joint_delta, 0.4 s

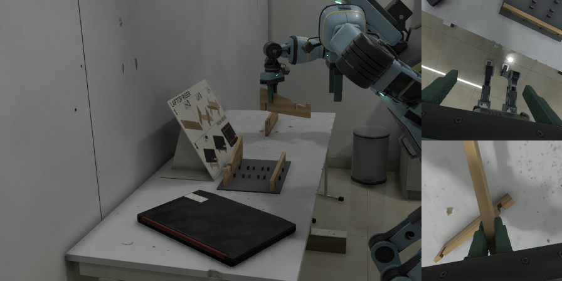R joints 148 71 -112 83 -83 92 47, 515 -530 149, 1 0 -100, 60 80 0, 11. L joints 155 39 -79 123 128 -101 90, 337 141 311, 0 0 -100, 0 -100 0, 110. Torso joints 311. Base. Camera 517 1606 609, 12 -95 -28, -99 -11 -4

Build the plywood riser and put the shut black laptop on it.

R475517522326478522174489 B500500500
